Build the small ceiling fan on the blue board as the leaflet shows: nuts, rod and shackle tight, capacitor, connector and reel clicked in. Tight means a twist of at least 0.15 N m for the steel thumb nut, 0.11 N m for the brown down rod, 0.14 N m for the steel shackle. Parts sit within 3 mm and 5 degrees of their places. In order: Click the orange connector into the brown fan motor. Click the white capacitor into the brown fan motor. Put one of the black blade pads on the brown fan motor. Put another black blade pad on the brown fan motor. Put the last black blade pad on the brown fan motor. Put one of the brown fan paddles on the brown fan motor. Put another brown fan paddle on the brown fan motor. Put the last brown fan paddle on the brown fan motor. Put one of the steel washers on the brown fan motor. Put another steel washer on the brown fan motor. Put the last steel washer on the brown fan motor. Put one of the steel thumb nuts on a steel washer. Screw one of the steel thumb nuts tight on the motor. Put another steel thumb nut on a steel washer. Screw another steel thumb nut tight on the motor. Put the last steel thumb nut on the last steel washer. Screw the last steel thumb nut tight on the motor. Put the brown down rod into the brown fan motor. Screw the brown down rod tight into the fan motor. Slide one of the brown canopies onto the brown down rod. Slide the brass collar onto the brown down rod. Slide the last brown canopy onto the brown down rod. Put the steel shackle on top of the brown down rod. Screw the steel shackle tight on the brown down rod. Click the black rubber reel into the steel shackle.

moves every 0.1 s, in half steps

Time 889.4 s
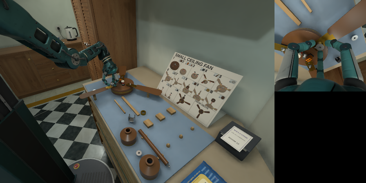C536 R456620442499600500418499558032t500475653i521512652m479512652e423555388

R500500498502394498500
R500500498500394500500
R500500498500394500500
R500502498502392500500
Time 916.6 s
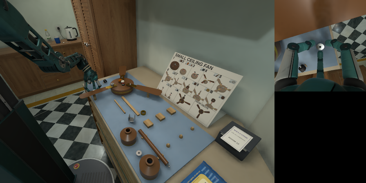C536 R420636445500600500404500529034t500474652i522512652m478513653e406557387

R500506500500500500500
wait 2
Rt500503500i498499500m503498500
Rt500505500i496498500m505497500
Rt500505500
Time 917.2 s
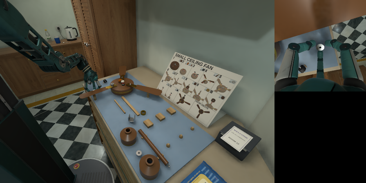C536 R420636445500600500404500529029t500477652i520512652m480511653e406557387

Rt500505500i496498500m505497500
Rt500505500i496498500m505497500
Ri496498500
Rt500507497i491495496m510494495
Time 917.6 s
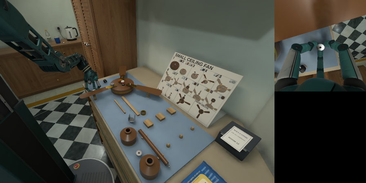C536 R420636445500600500404500529021t500481653i517510653m484509653e406557387

Rt500514492i483490489m518490488
Rt500512494i485491491m516491490
Rt500510495i488493493m514492492
Rt500511494i486492492m516490490
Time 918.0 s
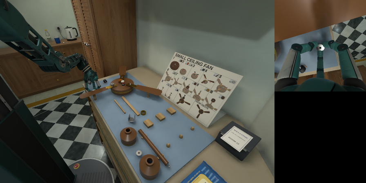C536 R420637445500600500404500529018t500483652i515509652m485509652e406557387

Rt500512494m518490490
R500498500i484491491m518489489
R500494500t500513493i483490490m519489488
R500488500t500514493
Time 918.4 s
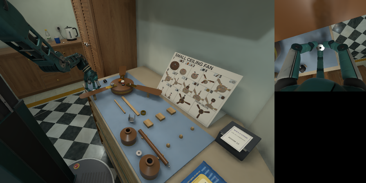C536 R420636445500600500404500529018t500483652i515509652m485509652e406557387

R500478500
R500470500i482490489m520488487
R500470498
R500476498
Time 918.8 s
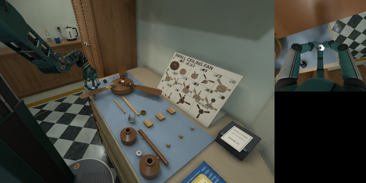C536 R420631445500600500404500529018t500483651i515509651m485509652e406559385

R500486500
hold
hold
hold
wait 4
